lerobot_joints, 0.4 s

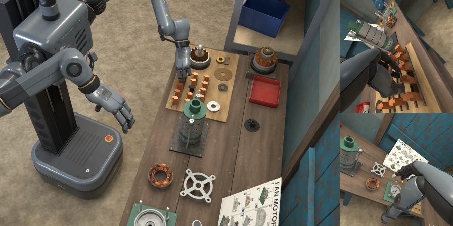R joints 38 101 0 128 96 -86 48, 478 -289 1184, 0 0 -100, 100 0 0, 96, tips 17 -13 122, 29 106 124, 6 107 125, -18 107 121. L joints 91 95 -109 127 99 -21 -33, 524 239 879, 25 5 -97, -38 93 -5, 18, tips 17 -22 123, 26 -70 125, 6 -44 75, -13 -40 67. Torso joints 592. Base. Camera 879 -875 2143, -21 56 -80, 91 41 5
{"right_j1.pos": 38.3, "right_j2.pos": 101.1, "right_j3.pos": 0.4, "right_j4.pos": 127.9, "right_j5.pos": 96.3, "right_j6.pos": -85.8, "right_j7.pos": 48.2, "right_grip.pos": 100, "right_thumb_x.pos": 16.8, "right_thumb_y.pos": -12.7, "right_thumb_z.pos": 121.9, "right_index_x.pos": 29.1, "right_index_y.pos": 105.9, "right_index_z.pos": 123.5, "right_middle_x.pos": 5.6, "right_middle_y.pos": 107.0, "right_middle_z.pos": 124.6, "right_ring_x.pos": -18.0, "right_ring_y.pos": 106.8, "right_ring_z.pos": 121.1, "left_j1.pos": 90.9, "left_j2.pos": 95.4, "left_j3.pos": -108.9, "left_j4.pos": 127.2, "left_j5.pos": 99.2, "left_j6.pos": -20.9, "left_j7.pos": -32.9, "left_grip.pos": 19, "left_thumb_x.pos": 17.2, "left_thumb_y.pos": -22.3, "left_thumb_z.pos": 123.5, "left_index_x.pos": 25.6, "left_index_y.pos": -69.9, "left_index_z.pos": 125.0, "left_middle_x.pos": 5.6, "left_middle_y.pos": -43.8, "left_middle_z.pos": 75.0, "left_ring_x.pos": -13.1, "left_ring_y.pos": -40.3, "left_ring_z.pos": 67.1, "t1.pos": 591.9, "forward.pos": 0.0, "left.pos": 0.0, "turn_left.pos": 0.0}

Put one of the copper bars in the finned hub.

{"right_j1.pos": 38.5, "right_j2.pos": 101.0, "right_j3.pos": 0.2, "right_j4.pos": 127.9, "right_j5.pos": 96.2, "right_j6.pos": -85.8, "right_j7.pos": 48.2, "right_grip.pos": 100, "right_thumb_x.pos": 16.8, "right_thumb_y.pos": -12.7, "right_thumb_z.pos": 121.9, "right_index_x.pos": 29.1, "right_index_y.pos": 105.9, "right_index_z.pos": 123.5, "right_middle_x.pos": 5.6, "right_middle_y.pos": 107.0, "right_middle_z.pos": 124.6, "right_ring_x.pos": -18.0, "right_ring_y.pos": 106.8, "right_ring_z.pos": 121.1, "left_j1.pos": 90.0, "left_j2.pos": 94.6, "left_j3.pos": -108.9, "left_j4.pos": 126.5, "left_j5.pos": 99.5, "left_j6.pos": -20.2, "left_j7.pos": -33.9, "left_grip.pos": 19, "left_thumb_x.pos": 17.1, "left_thumb_y.pos": -22.4, "left_thumb_z.pos": 123.5, "left_index_x.pos": 25.5, "left_index_y.pos": -69.9, "left_index_z.pos": 124.6, "left_middle_x.pos": 5.6, "left_middle_y.pos": -44.5, "left_middle_z.pos": 75.1, "left_ring_x.pos": -13.1, "left_ring_y.pos": -39.6, "left_ring_z.pos": 66.6, "t1.pos": 591.9, "forward.pos": 0.0, "left.pos": 0.0, "turn_left.pos": 0.0}
